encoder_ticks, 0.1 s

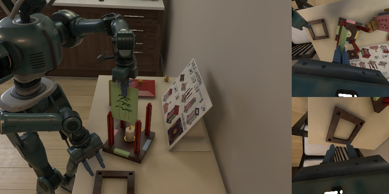R joints 87 51 -99 97 -109 62 -102, 554 -245 126, 38 6 -93, 39 89 22, 36. L joints 107 -4 -90 48 -77 100 -120, 539 -33 329, 1 1 -100, -13 99 0, 2. Torso joints 415. Base. Camera 981 -742 895, -37 73 -57, 88 48 5
3036,2629,927,3155,811,2757,884,36,3264,2007,1022,2596,1172,3189,688,2,415,0,0,2048

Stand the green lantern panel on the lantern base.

3036,2629,927,3155,811,2757,884,36,3255,2014,1020,2613,1169,3180,697,0,415,0,0,2048
